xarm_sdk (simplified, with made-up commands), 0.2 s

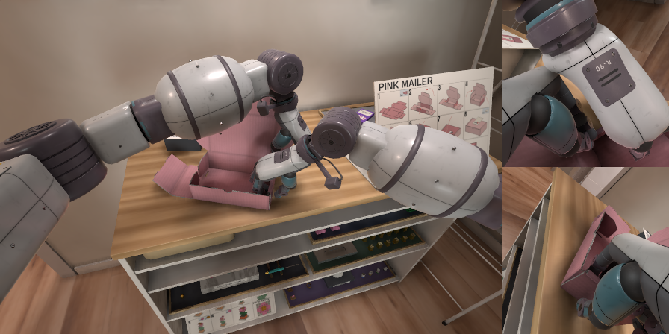R 679 -62 30, 20 -4 -98, 18 98 0, 13, tips 21 46 151, 29 80 154, 5 79 154. L 740 -79 79, 13 36 -92, 19 90 38, 0, tips 16 -42 154, 29 -48 149, 6 -64 154. Base. Head 0 41. Camera 223 -1 514, 76 0 -65, 0 -100 0
right.set_servo_cartesian([678.6, -61.7, 30.4, -179.9, 11.8, 169.6])
right.set_gripper_position(92)
right.move_thumb(21.3, 46.0, 150.6)
right.move_index(28.9, 79.5, 153.8)
right.move_middle(5.2, 79.2, 154.5)
left.set_servo_cartesian([739.6, -79.0, 79.2, 157.5, 2.9, 166.8])
left.set_gripper_position(0)
left.move_thumb(15.6, -42.4, 154.4)
left.move_index(28.9, -48.4, 149.3)
left.move_middle(5.7, -63.9, 153.6)
base.move(0.0, 0.0, 0.0)
head.move(0.0, 40.9)

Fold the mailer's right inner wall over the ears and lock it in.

right.set_servo_cartesian([682.2, -61.2, 27.9, -179.8, 11.6, 169.6])
right.set_gripper_position(84)
right.move_thumb(21.4, 45.8, 150.7)
right.move_index(28.9, 78.1, 153.5)
right.move_middle(5.0, 77.6, 154.1)
left.set_servo_cartesian([743.6, -73.1, 53.2, 157.8, 3.0, 166.8])
left.move_thumb(21.7, -56.3, 151.1)
left.move_index(29.5, -57.2, 152.9)
left.move_middle(5.6, -63.9, 153.7)
base.move(-0.1, 0.0, 0.0)
